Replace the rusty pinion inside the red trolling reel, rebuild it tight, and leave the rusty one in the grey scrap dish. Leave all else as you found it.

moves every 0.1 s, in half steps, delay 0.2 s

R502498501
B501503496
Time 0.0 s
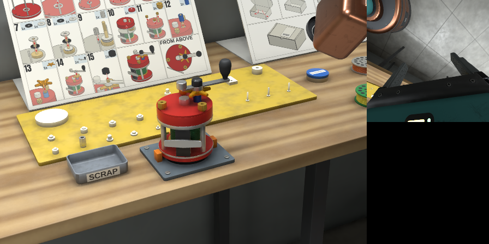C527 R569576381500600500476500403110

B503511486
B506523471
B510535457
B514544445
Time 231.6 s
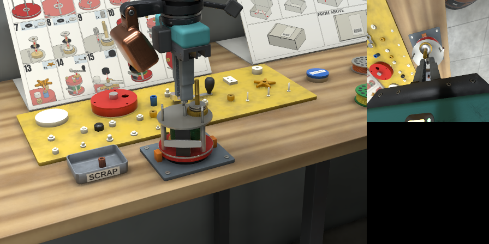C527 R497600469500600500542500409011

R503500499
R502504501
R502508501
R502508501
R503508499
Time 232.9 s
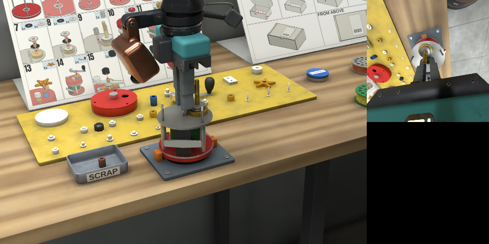C527 R497605469500600500542500409011

hold
hold
hold
hold
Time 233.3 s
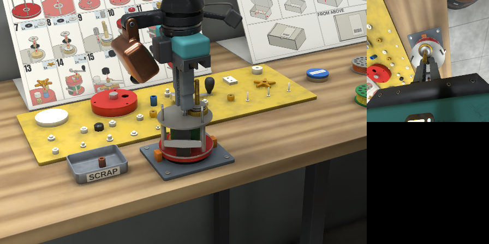C527 R497605469500600500542500409011

hold
R503502499
R503506499501500503500
R502510501
hold
R502498501500500500500
hold
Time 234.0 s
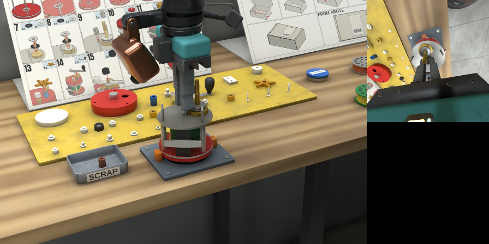C527 R497605469499600500542501409011

hold
hold
hold
hold
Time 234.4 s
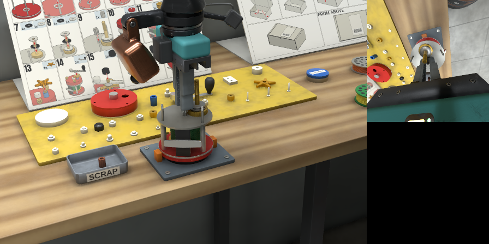C527 R497605469500600500542500409011

R503492499
R503488499
R503486499
hold
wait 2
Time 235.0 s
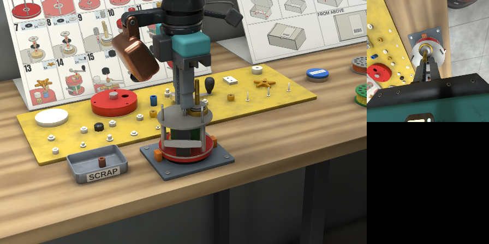C527 R497604469500600500542500409011

hold
R504500500498500499500
R504504500
R504510502
R504512502
R502512501
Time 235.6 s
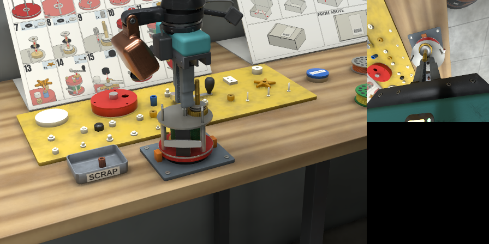C527 R497604469500600500542500409011

R503510499
R502498501
hold
hold
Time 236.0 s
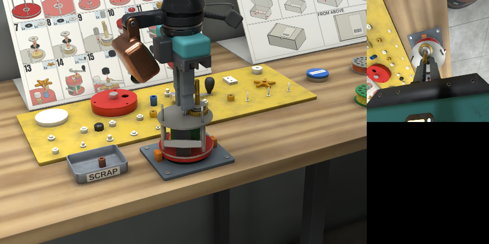C527 R497605469500600499542500409011

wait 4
R504502500
R504506500502500501500
R504510500
R503512499
R502498501
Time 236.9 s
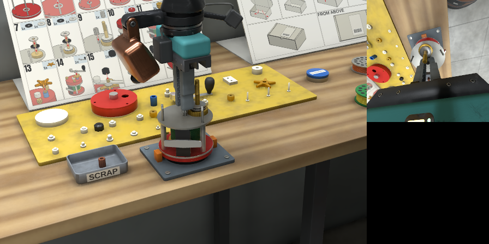C527 R497605469500600500542500409011

hold
hold
hold
hold
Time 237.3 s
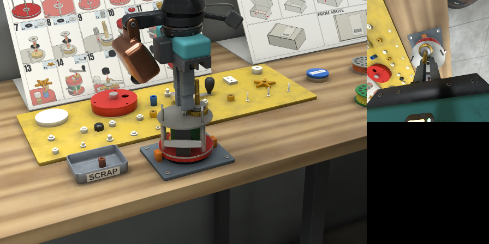C527 R497605469500600500542500409011

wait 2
R504498500
R504500500
R504502500
R503504499
hold
R503502499
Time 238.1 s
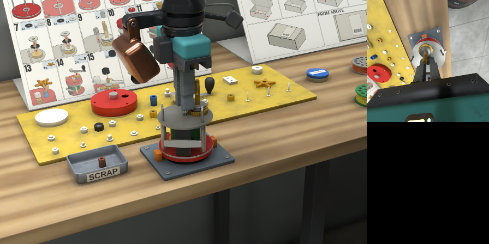C527 R497605469499600500542500409011

R504502502
hold
R504502500
R503502497
hold
R500502500
R501502503
hold
R504502502
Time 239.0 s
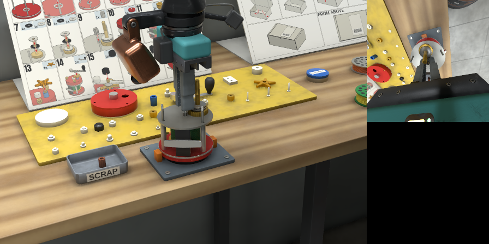C527 R497605469500600500542500409011

hold
R505502503
hold
R508502502
hold
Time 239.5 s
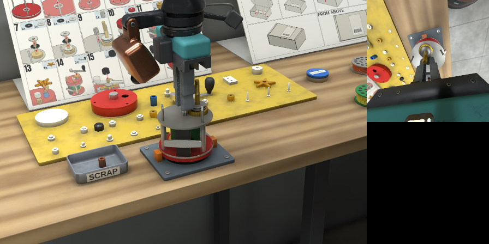C527 R497605470500600500542500409011

R507502499
R506502496
hold
R506502496
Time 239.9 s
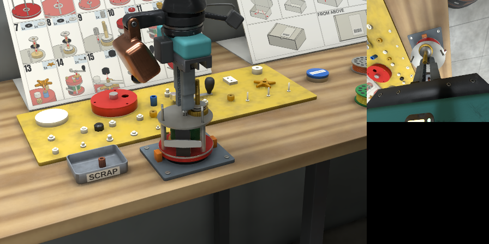C527 R497605470499600500542500409011

hold
R503502495
R502502496
R499502497
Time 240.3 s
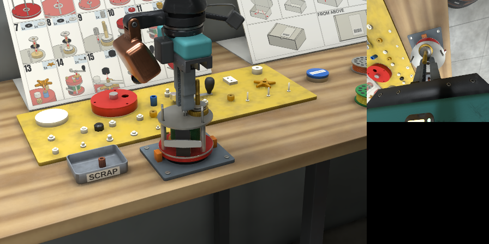C527 R497605469499600500542501409011

hold
R498502499
R499502502
R498502504
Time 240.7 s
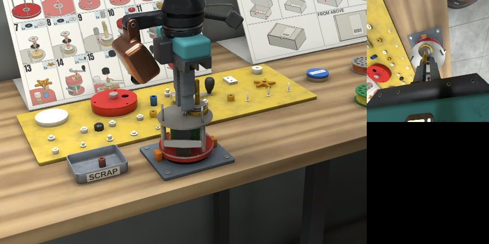C527 R497605469500600500542500409011

hold
R502498501
R503498499
R503500499
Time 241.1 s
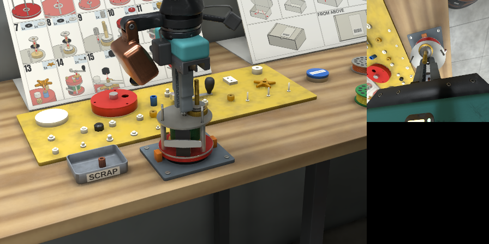C527 R496606469500600500542500409011

R503502499
R504504500
R504504500501500498500
R504504500
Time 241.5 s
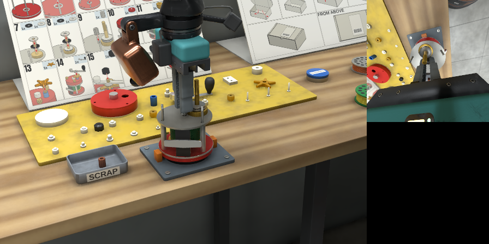C527 R496606469500600500542500409011

R503504499
R503504499
R503502499
R503504499
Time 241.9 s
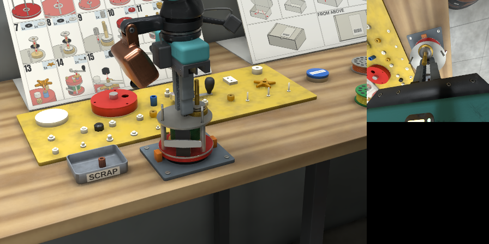C527 R496607469501600501542500409011

hold
R502506501
R502504501
hold
R503502499
hold
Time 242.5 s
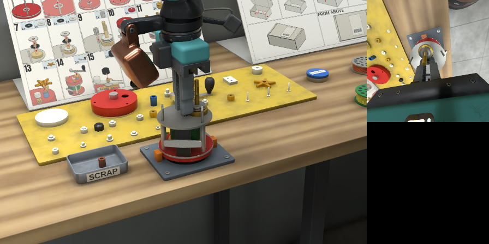C527 R496607469501600500542500409011

R503498499
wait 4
R502498501499500502511
R502494501
R502476501
R503452499
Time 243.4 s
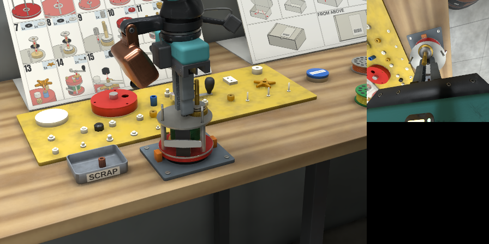C527 R496607469500600500542500409022

R503430499
R501420503
R486426520
R469438543500500500506
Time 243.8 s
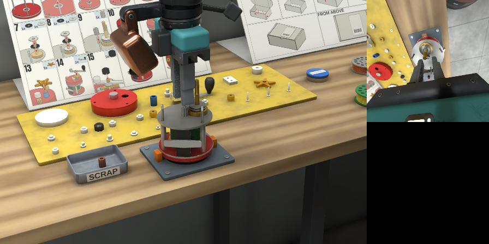C527 R496599469500600500542500409022

R442460577
R424478603
R408492623
R402500631
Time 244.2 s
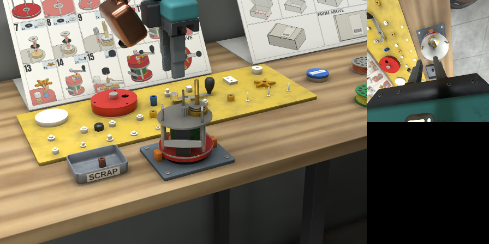C527 R487591481500600500542500409028

R401508635
R403520634
R408544627
R417568614
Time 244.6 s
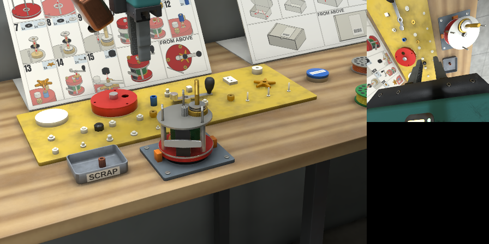C527 R474592499500600500542500409028

R435594589
R455606561
R475600535
R490580517
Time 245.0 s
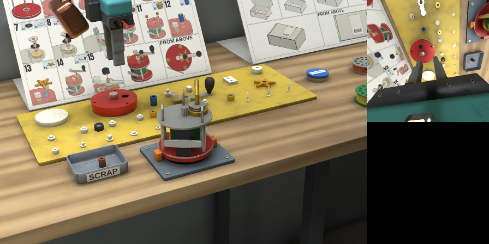C527 R462605514501600500542499409028

R499552506
hold
hold
hold
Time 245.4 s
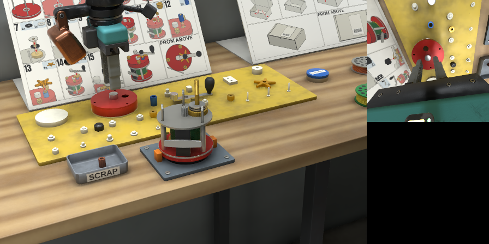C527 R461615516500600500542500409028

hold
hold
R502510501499500502500
R500522500
R502530501
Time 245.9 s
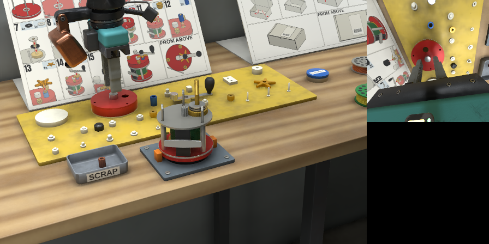C527 R460616516500600500542500409028

R502526501
R502516501
R502508501
hold
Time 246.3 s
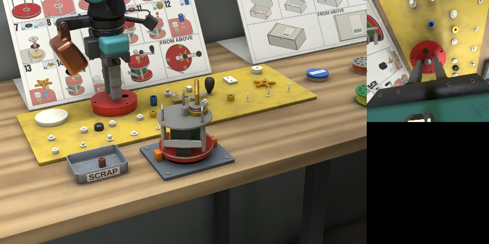C527 R460620516500600500542500409028

hold
R503498499500500500481
hold
hold
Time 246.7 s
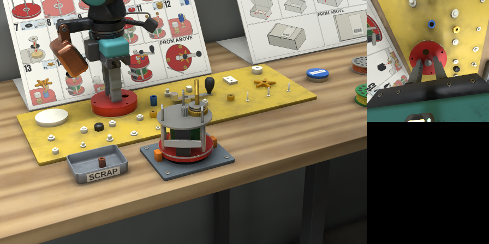C527 R460621516500600500542500409018

hold
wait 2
R503476499
R503454499
R504420495
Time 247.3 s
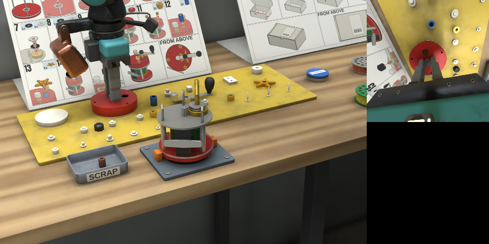C527 R460620516500600500542500409017

R508394493
R516372483
R527360471
R541362450
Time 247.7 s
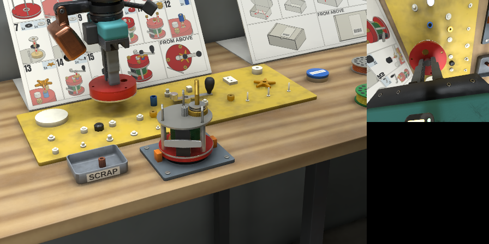C527 R461607515500600500542500409017

R555372433
R571396412
R583422397
R590450385
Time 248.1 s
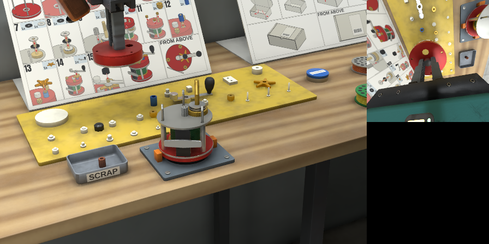C527 R469586504500600500542500409017

R596472379
R599486376
R598494378
R593498384
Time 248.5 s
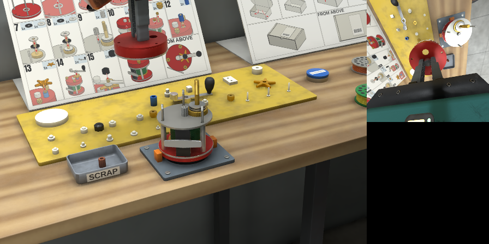C527 R482582488500600500542500409017

R582504399
R560516427
R538526456
R519526478
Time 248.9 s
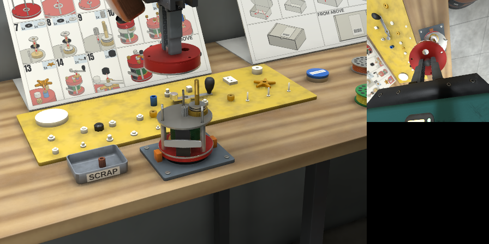C527 R495583471500600500542500409017

hold
hold
hold
hold
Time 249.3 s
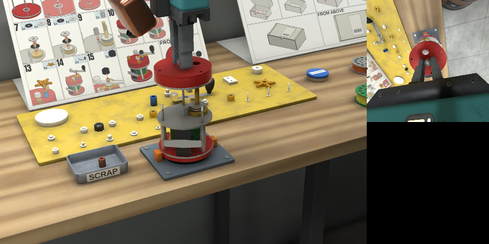C527 R496586469500600500542500409017

hold
R502502501
R502506501
R502508501
R502508501
R503508499
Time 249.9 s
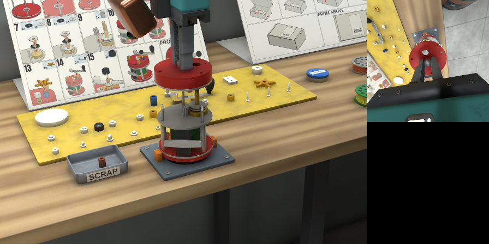C527 R496587469500600500542500409017

R503510499
R503512499
R503512499
R503512499
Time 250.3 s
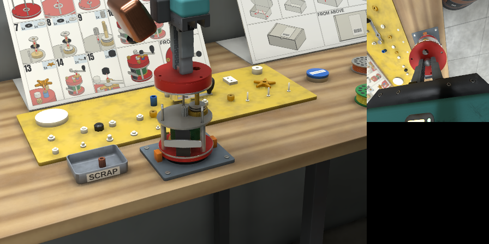C527 R496589469500600500542500409017

R503512499
R504512502
R504512502
R504512502
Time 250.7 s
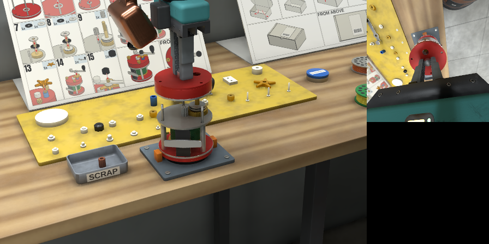C527 R496592469500600500542500409017

R503514499
R503514499
R503514499
R502512501
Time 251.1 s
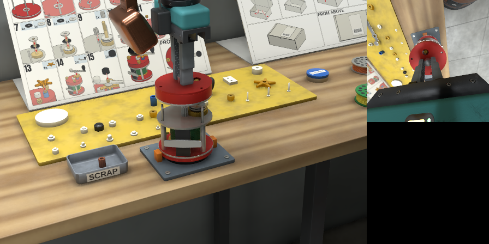C527 R496594469500600500542500409017

R502512501
R502512501
R503512499
R503512499
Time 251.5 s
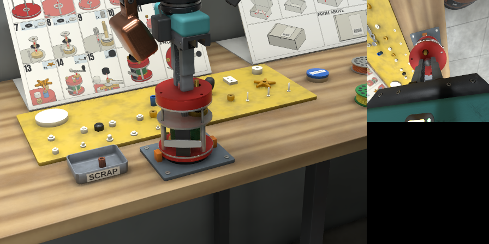C527 R496596469500600500542500409017

R503512499
R503510499
R503508499
R503506499
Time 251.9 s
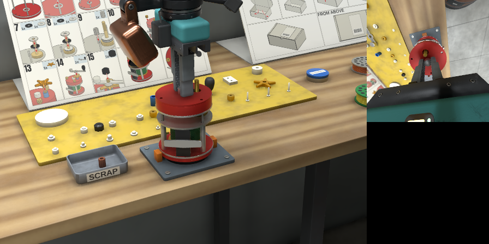C527 R496599469500600500542500409017

R502506501
R502508501
R502508501
R502510501
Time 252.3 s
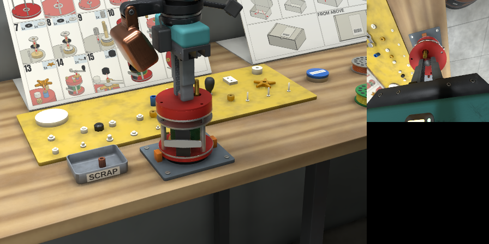C527 R496600469500600500542500409017

R502508501
R502506501
R503506499
hold
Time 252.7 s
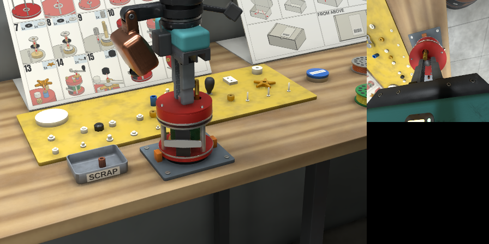C527 R496602469500600500542500409017

hold
hold
R502500501500500500511
hold
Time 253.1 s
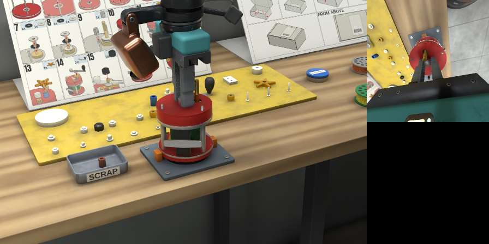C527 R496603469500600500542500409017

hold
hold
R503494499
R503476499
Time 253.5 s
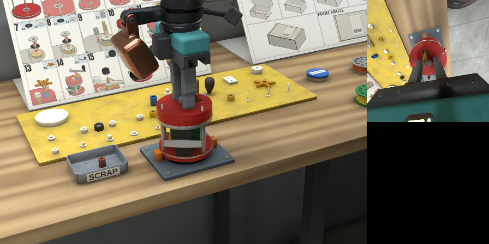C527 R496603469500600500542500409028

R504454500
R505434504
R509426513
R521440545
R538460579500500500495
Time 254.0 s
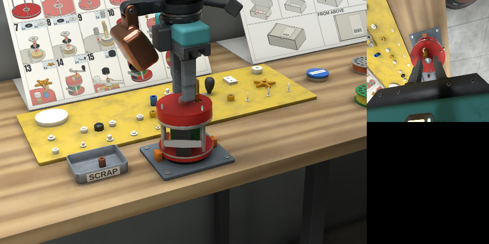C527 R497596470500600500542500409028

R553480615
R561492634
R565498645
R568506648
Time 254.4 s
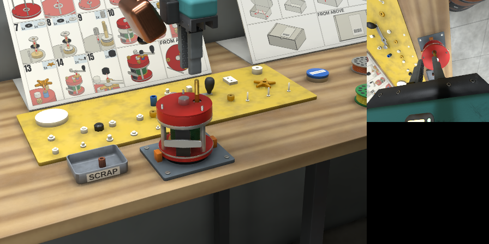C527 R503591484500600499542500409023

R569522646
R565542640
R559572624
R549600604
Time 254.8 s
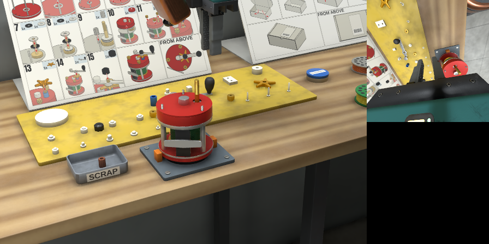C527 R512593504499600499542499409023

R536616574
R525620547
R513604524
R507580510
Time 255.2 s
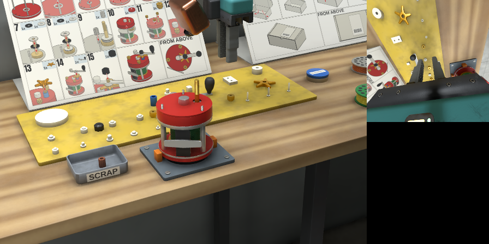C527 R519610520500600499542499409023

R504550502
hold
hold
hold
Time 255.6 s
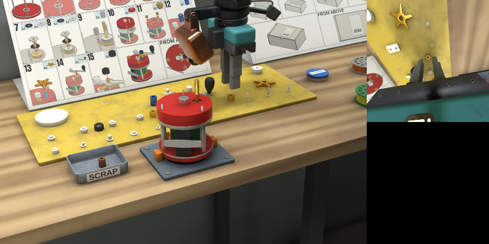C527 R520620522500600500542500409023

hold
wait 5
R500512500
R500524500
R500530500
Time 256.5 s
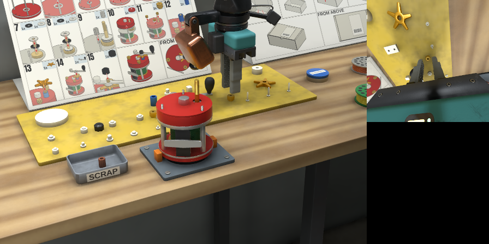C527 R520621522500600500542500409023

R501526498
R501516498
hold
hold
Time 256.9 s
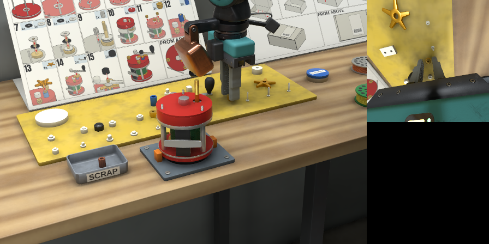C527 R519626522500600500542500409023

hold
R503498499500500500486
hold
hold
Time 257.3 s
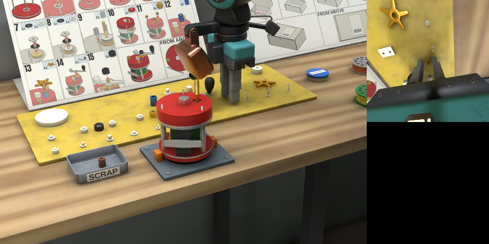C527 R519626522500600500542500409014

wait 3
R501478498
R501454498500496500500
R500420496500482500500
R496394489500462500500
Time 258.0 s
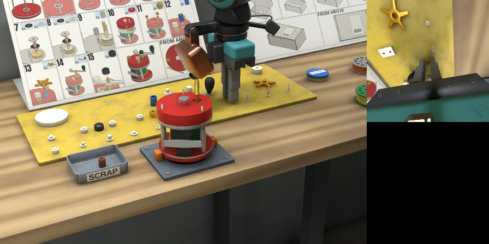C527 R519624522500600500542500409013

R489372477500428500500
R480362462500398500500
R466368436500378500500
R454384414500368500500
